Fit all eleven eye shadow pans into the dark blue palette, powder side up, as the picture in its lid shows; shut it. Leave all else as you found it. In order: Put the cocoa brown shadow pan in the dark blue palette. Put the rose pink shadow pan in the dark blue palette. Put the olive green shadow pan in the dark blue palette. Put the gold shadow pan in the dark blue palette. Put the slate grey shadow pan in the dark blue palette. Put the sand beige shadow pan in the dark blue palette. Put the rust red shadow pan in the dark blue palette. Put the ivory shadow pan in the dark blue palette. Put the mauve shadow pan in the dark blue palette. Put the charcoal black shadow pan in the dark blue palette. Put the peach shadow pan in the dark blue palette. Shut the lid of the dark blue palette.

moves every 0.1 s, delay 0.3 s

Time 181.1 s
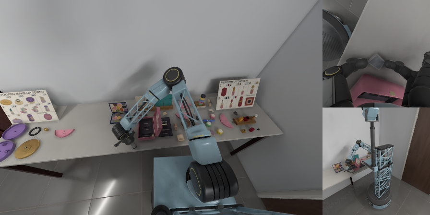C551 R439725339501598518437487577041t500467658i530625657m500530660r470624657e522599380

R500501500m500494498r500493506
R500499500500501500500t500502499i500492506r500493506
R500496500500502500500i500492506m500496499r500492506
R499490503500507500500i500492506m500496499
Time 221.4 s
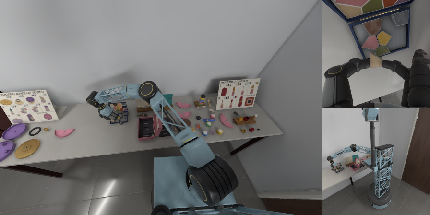C551 R388715386517599496597483486028t500473658i530610669m500524660r470605671e485614366

R499502500
R499500500501500500500
hold
hold
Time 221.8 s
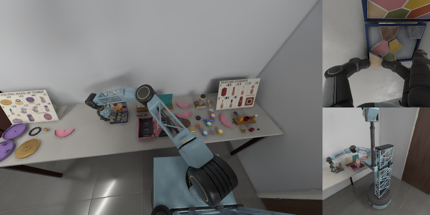C551 R385719388517599500598483505028t500473658i530610669m500524660r470605671e481618364

hold
R501500500
hold
hold
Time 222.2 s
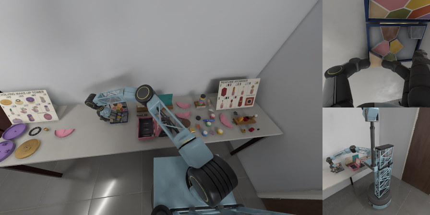C551 R384719388517599501598483505028t500473658i530610669m500524660r470605671e481618364

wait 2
R502501499500499500500
R503502499500498500500
hold
R501501499
R501502499
R501504500
